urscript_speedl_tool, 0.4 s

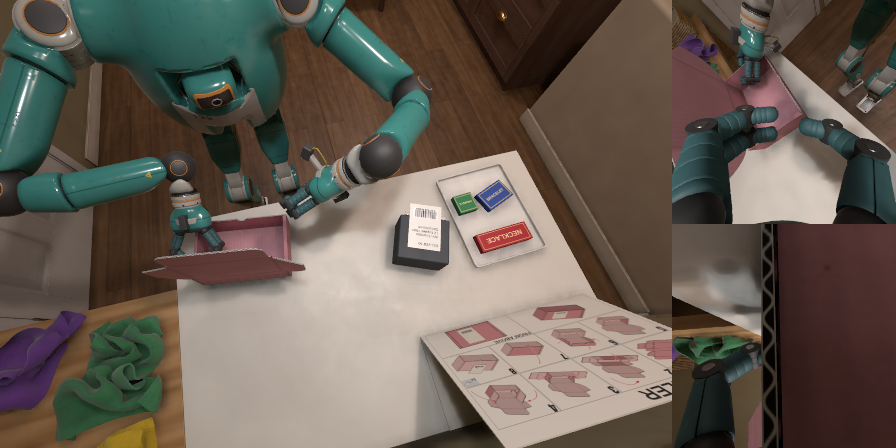R -328 715 167, 9 59 -81, 99 1 12, 4, tips 0 -10 127, 12 12 131, -12 11 130. L -95 588 278, -73 69 -2, 40 44 80, 20, tips 0 24 130, 12 -14 131, -12 -14 131. Base. Camera 751, 0 93 36, 100 0 0

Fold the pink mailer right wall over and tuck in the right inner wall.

speedl(in_tool([0.000, 0.000, 0.000, 0.00, 0.00, 0.00]), a=5) # right
rq_move(255) # right
set_thumb([0.000, 0.000, 0.000]) # right
set_index([0.000, 0.000, 0.000]) # right
set_middle([0.000, 0.000, 0.000]) # right
speedl(in_tool([0.013, -0.043, 0.047, -0.28, -0.26, 0.62]), a=5) # left
rq_move(230) # left
set_thumb([0.000, -0.006, 0.001]) # left
set_index([0.000, 0.003, 0.000]) # left
set_middle([0.000, 0.000, 0.000]) # left
set_base([0.000, 0.000, 0.000])
